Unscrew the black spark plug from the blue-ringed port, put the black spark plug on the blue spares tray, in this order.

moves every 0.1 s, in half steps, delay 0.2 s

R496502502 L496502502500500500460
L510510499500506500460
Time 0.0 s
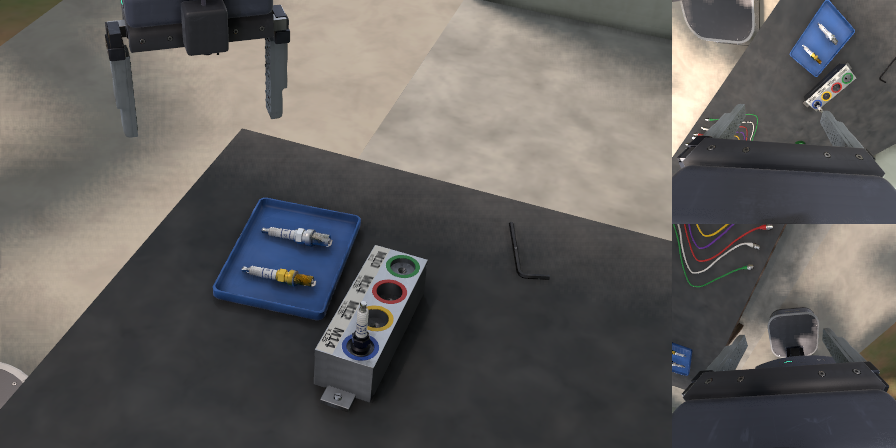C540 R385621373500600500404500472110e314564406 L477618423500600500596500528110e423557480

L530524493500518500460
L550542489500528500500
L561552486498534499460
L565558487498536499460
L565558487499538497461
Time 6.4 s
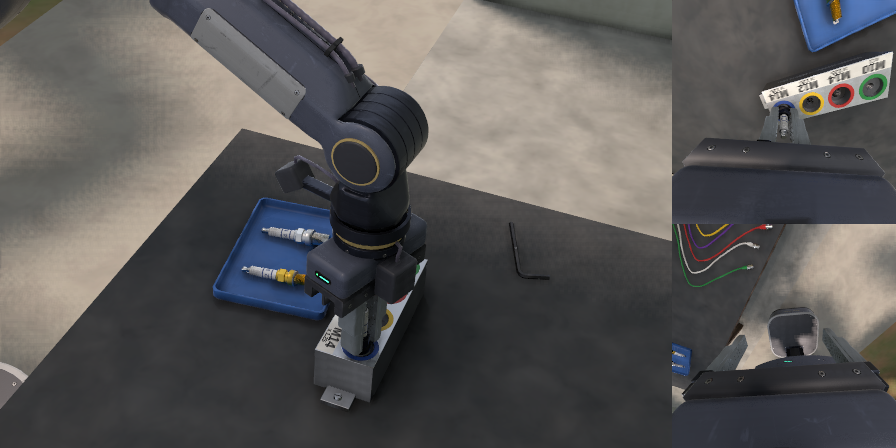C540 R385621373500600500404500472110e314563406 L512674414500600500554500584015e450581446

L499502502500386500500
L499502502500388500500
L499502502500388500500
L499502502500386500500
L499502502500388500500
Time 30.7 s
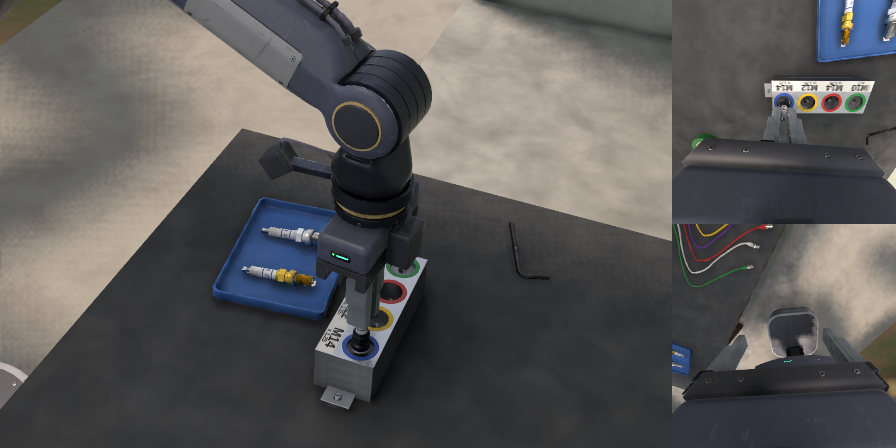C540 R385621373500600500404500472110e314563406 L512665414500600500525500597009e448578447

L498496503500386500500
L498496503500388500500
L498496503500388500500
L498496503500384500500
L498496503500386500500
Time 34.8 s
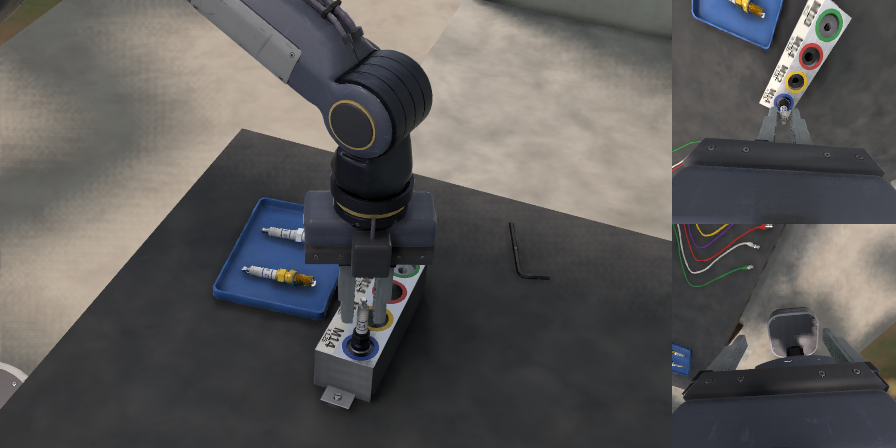C540 R385621373500600500404500472110e314564406 L512665414500600500598500482018e452579455

L497500501500614500500
L497500501500614500500
L497500501500612500500
L499500502498614499500
L497500501498614499500
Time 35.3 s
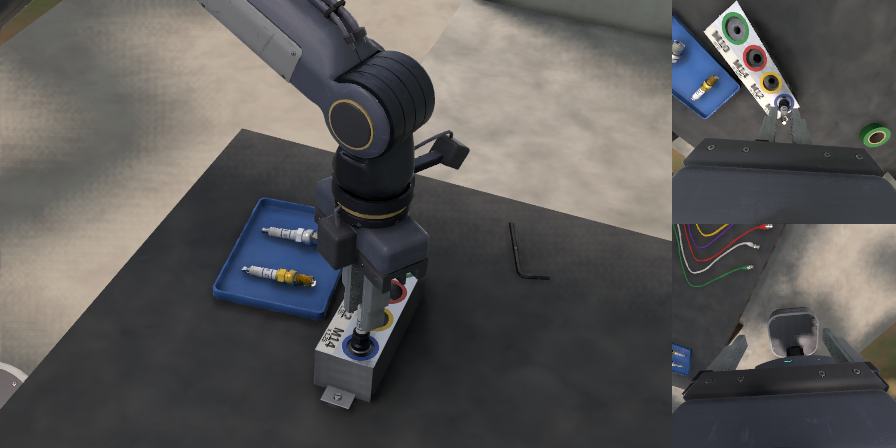C540 R385621373500600500404500472110e314564406 L512666414500600500534500406018e455580460

L496502502500604500500
L496502502500566500500
L499500502
hold
L497500501500500500482
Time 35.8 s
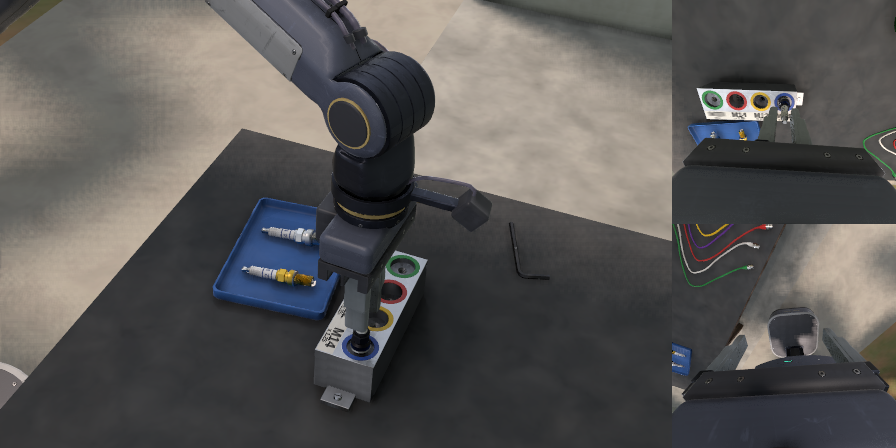C540 R385621373500600500404500472110e314564406 L512666415500600500454500411018e457581463

hold
hold
hold
hold
hold
hold
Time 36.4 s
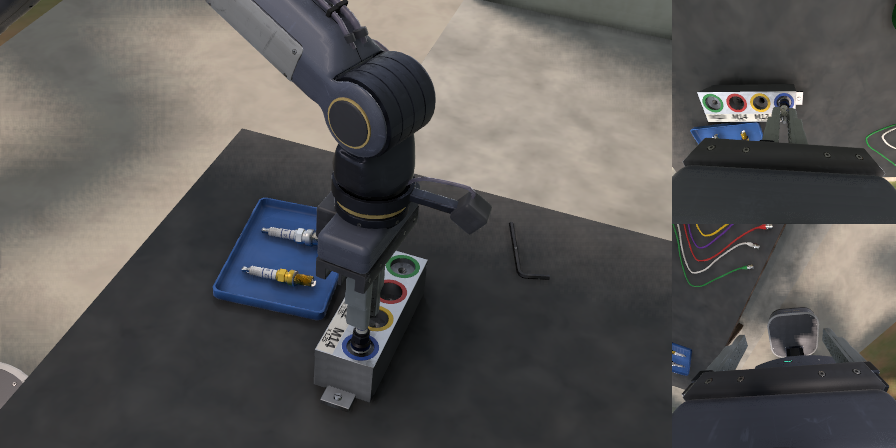C540 R385621373500600500404500472110e314564406 L512665414500600500454500411010e457582462

hold
L498500503501454498500
L498498503501406498500
L499498502500388500500
L499496502500388500500
L498496503500386500500
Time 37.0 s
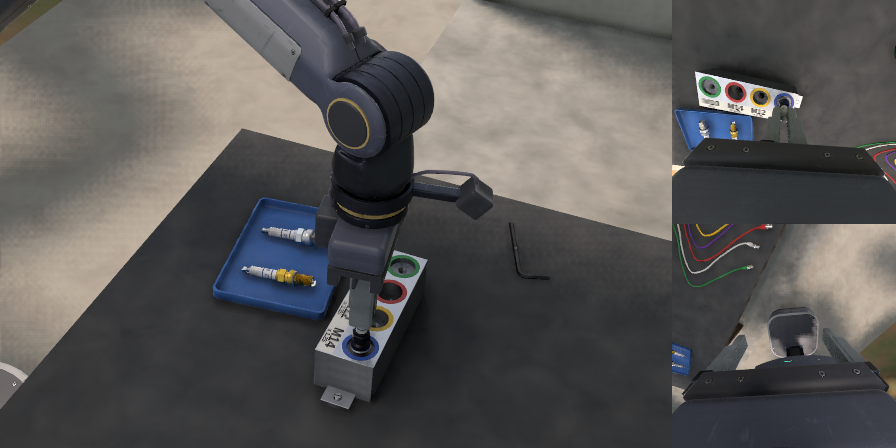C540 R385621373500600500404500472110e314564406 L512665414500600500496500400009e455580460

L498494503500384500500
L498494503500388500500
L498494503500388500500
L498494503500384500500
L498494503502384501500
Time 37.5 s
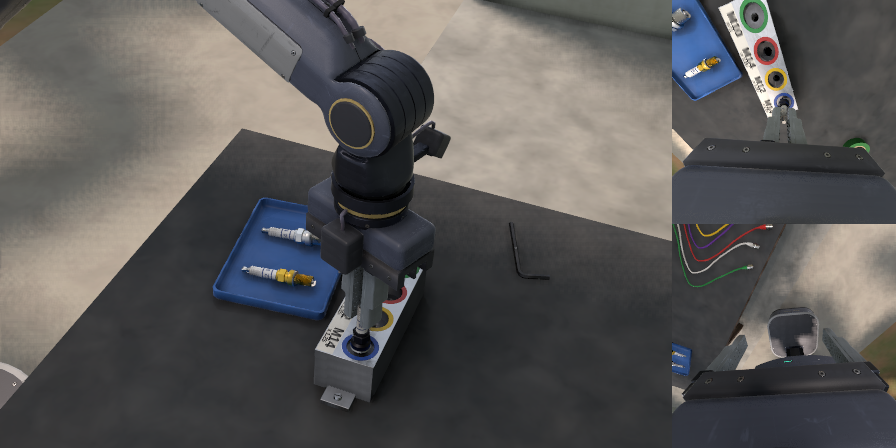C540 R385621373500600500404500472110e314563406 L512665414500600499584500445009e453579456

L498494503502388501500
L498494503500386500500
L498494503500386500500
L498494503502386501500
L498494503502388501500
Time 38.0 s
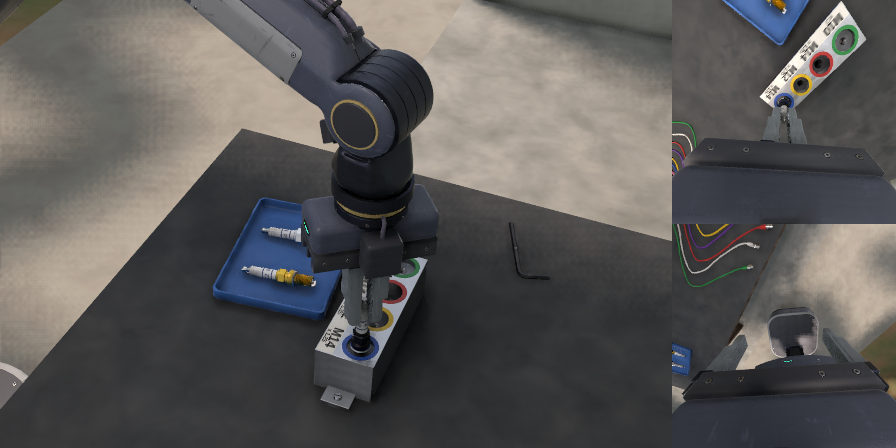C540 R385621373500600500404500472110e314563406 L512665414500600499589500546009e450578452

L498494503500386500500
L498494503500386500500
L498494503500386500500
L498494503500386500500
L498494503500384500500
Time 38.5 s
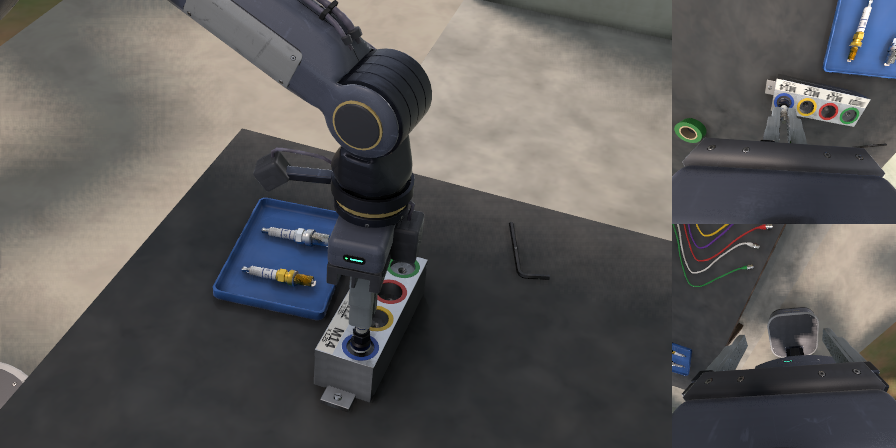C540 R385621373500600500404500472110e314563406 L512665414500600500505500600009e447578447

L498494503500386500500
L498494503500386500500
L498494503500386500500
L498494503500384500500
L498494503500386500500
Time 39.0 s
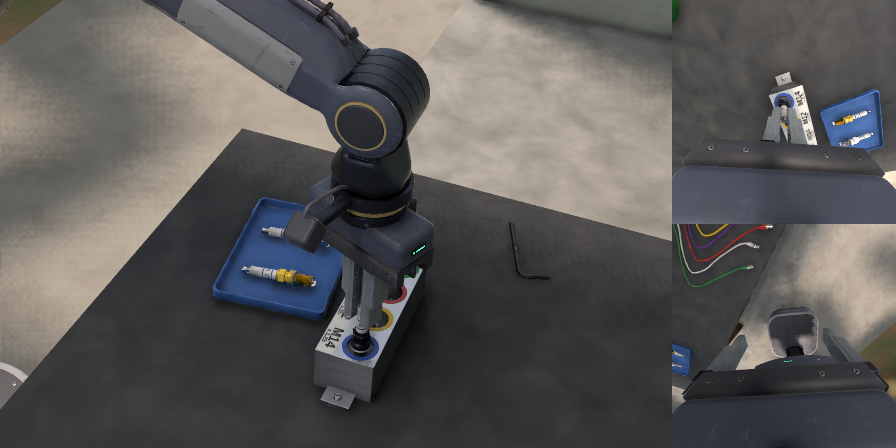C540 R385621373500600500404500472110e314563406 L512665414500600500416500554009e445578441

L498494503502388501500
L498494503502388501500
L498494503500388500500
L498494503501386498500
L500496504500392500500
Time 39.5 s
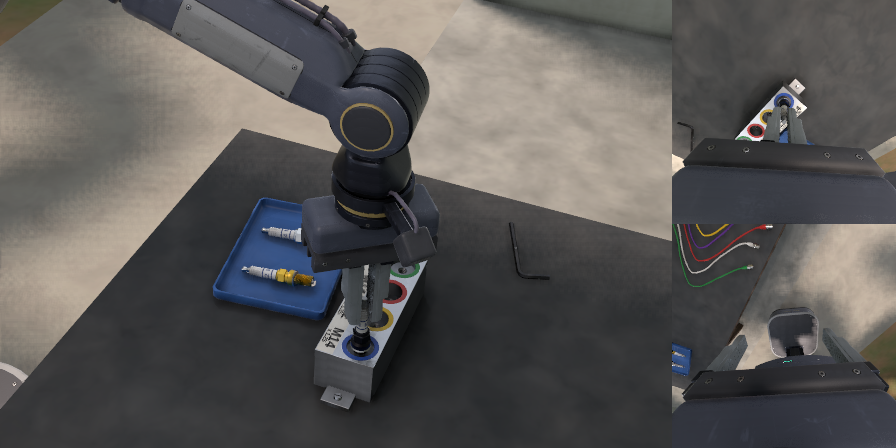C540 R385621373500600500404500472110e314563406 L512665414500600500411500455009e442580435

L498496503500434500500
hold
hold
hold
L498498503500500500510
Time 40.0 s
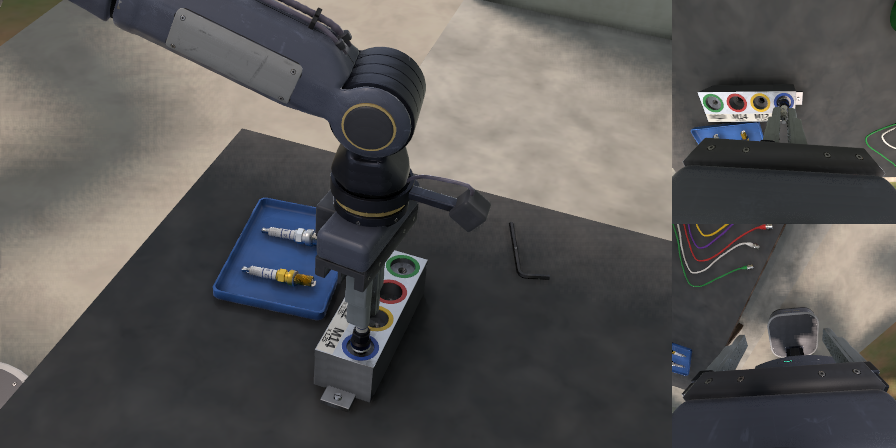C540 R385621373500600500404500472110e314563406 L512665414500600499454500411009e440581431

L498500503500508500509e498500496
L498502503500548500500
L498502503501590498500
L499500502501610498500
L498500499500614500500
L497500501500614500500
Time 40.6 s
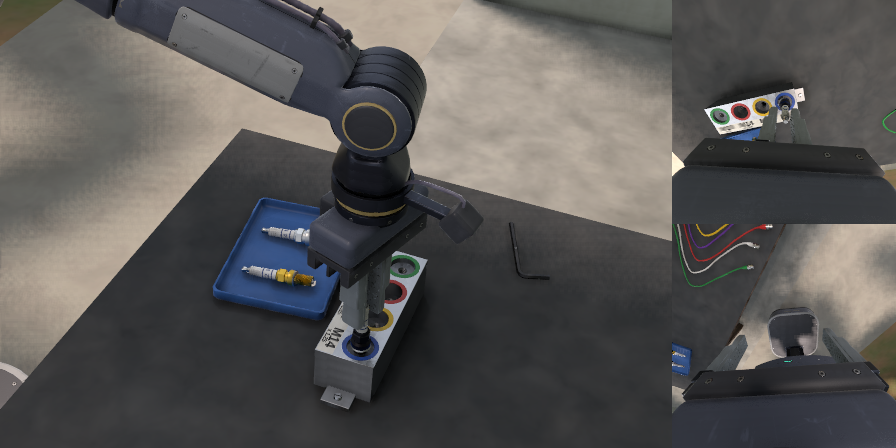C540 R385621373500600500404500472110e314563406 L512665415500600500421500439018e441580434

L497500501500614500500
L497500501500614500500
L497500501500612500500
L497500501500612500500
L497500501500614500500
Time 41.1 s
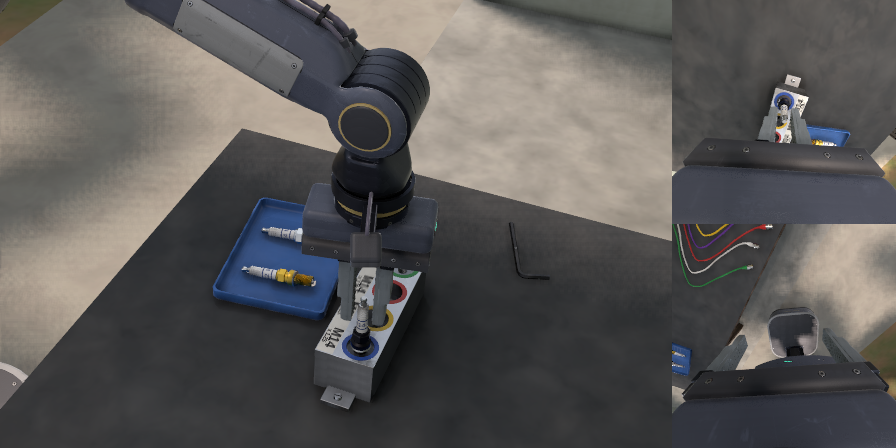C540 R385621373500600500404500472110e314563406 L512665414500600500408500538018e445578440

L499500502498614499500
L499500502498612499500
L496500502500612500500
L497500501500612500500
L497500501500612500500
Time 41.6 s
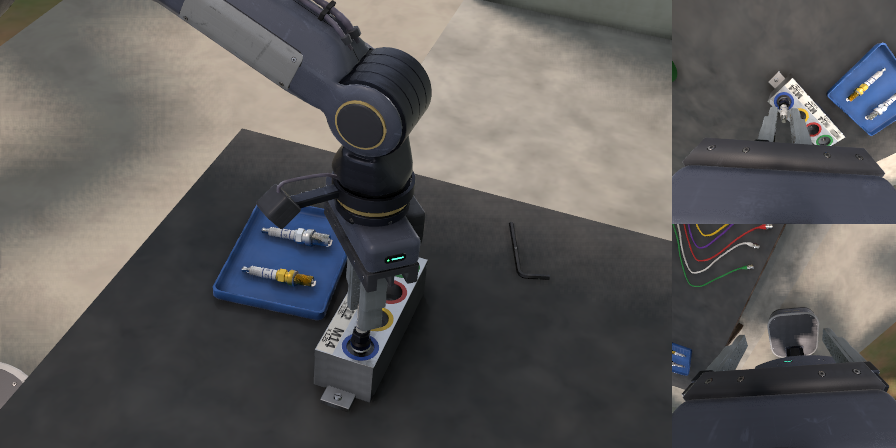C540 R385621373500600500404500472110e314563406 L513665415500600500487500599018e447578446

L497500501500612500500
L497500501500614500500
L499500502500614500500
L499500502499614497500
L497500501499612497500
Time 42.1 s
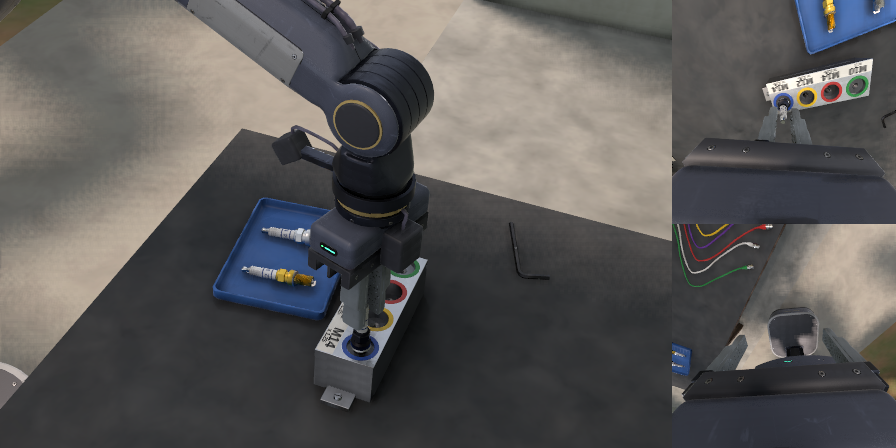C540 R385621373500600500404500472110e314563406 L513665414500600500579500561018e450578451

L496500502500612500500
L496502502500612500500
L499502502500612500500
L497500501500614500500
L497500501500614500500
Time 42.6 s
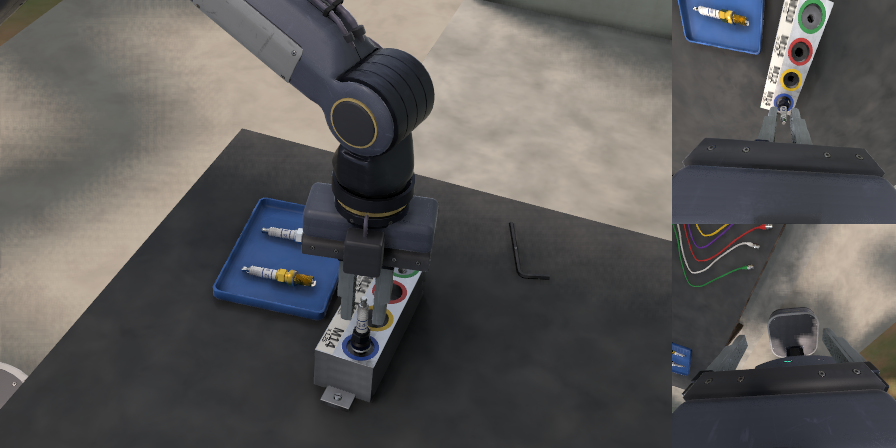C540 R385621373500600500404500472110e314563406 L512665414500600500593500463018e453579456

L497500501498614499500
L499500502498612499500
L499500502501614498500
L497500501501612498500
L496500502500602500500
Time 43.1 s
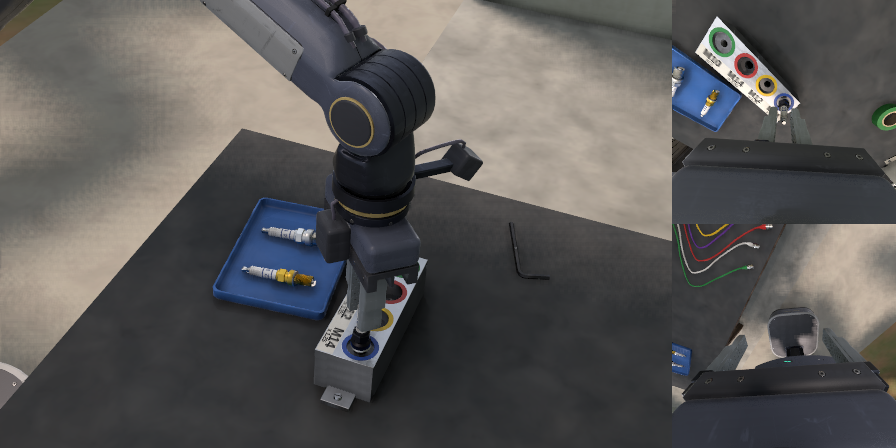C540 R385621373500600500404500472110e314563406 L513665415500600500513500401018e455580460

L496500502500568500500
hold
hold
L499502502498500499482
hold
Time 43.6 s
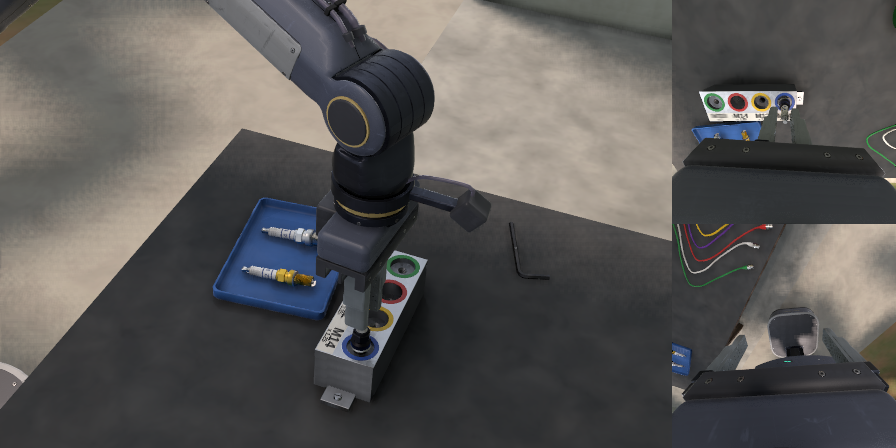C540 R385621373500600500404500472110e314563406 L512665415500600500454500411018e456581462

L497500501500500500500
hold
hold
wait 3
L498498503500454500500
L498498503500406500500
